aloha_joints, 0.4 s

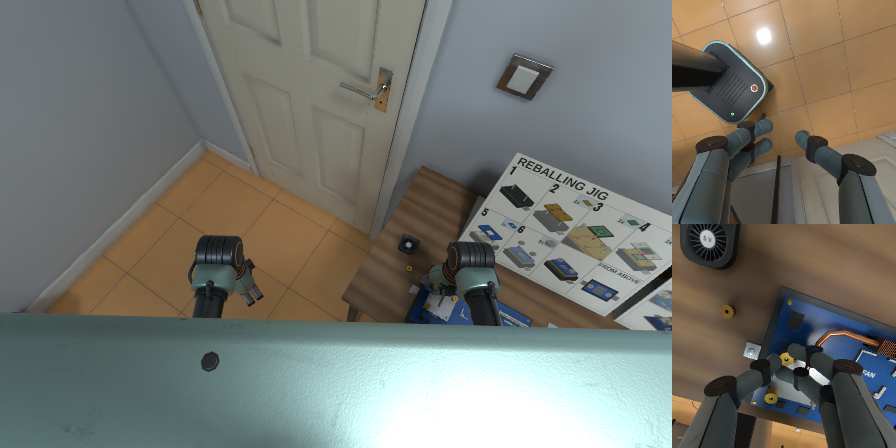R joints -14 4 94 5 -80 99, 329 -257 46, 0 1 -100, -15 -99 -1, 0, tips 0 -11 145, 12 12 146, -12 -3 142. L joints -18 -3 104 -4 -88 -140, 306 232 82, -3 3 -100, 77 64 -1, 24, tips 0 21 145, 12 -20 147, -12 -20 146. Torso joints 932. Base. Camera 113 3 872, 44 1 -90, 3 -100 0
[-0.311, -0.046, 1.816, -0.070, -1.537, -2.452, 0.19, 0.000, 0.021, 0.145, 0.012, -0.020, 0.147, -0.012, -0.020, 0.146, -0.242, 0.069, 1.643, 0.079, -1.399, 1.720, 0.00, 0.000, -0.011, 0.145, 0.012, 0.012, 0.146, -0.012, -0.003, 0.142, 0.932, 0.000, 0.000, 0.000]

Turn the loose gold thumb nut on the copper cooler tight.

[-0.314, -0.046, 1.819, -0.070, -1.536, -2.452, 0.19, 0.000, 0.021, 0.145, 0.012, -0.020, 0.147, -0.012, -0.020, 0.147, -0.248, 0.063, 1.652, 0.064, -1.397, 2.659, 0.00, 0.000, 0.004, 0.138, 0.012, -0.001, 0.141, -0.012, -0.004, 0.141, 0.932, 0.000, 0.000, 0.000]
